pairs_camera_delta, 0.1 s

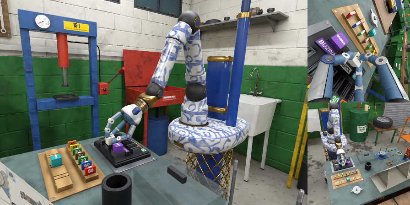R -159 125 659, -65 68 -34, -75 -51 43, 20, tips 0 -23 146, 9 5 145, -17 10 146. Base. Camera 335, 3 -98 -21

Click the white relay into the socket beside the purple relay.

position x=+0 y=+12 z=+3 rotation rx=+0.2 ry=+0.0 rz=-0.2 grip=-16 thumb thumb_x=+0 thumb_y=+22 thumb_z=-12 index index_x=-19 index_y=-10 index_z=-13 middle middle_x=+24 middle_y=-21 middle_z=-19 | base forward=+0 left=+0 turn_left=+0.0
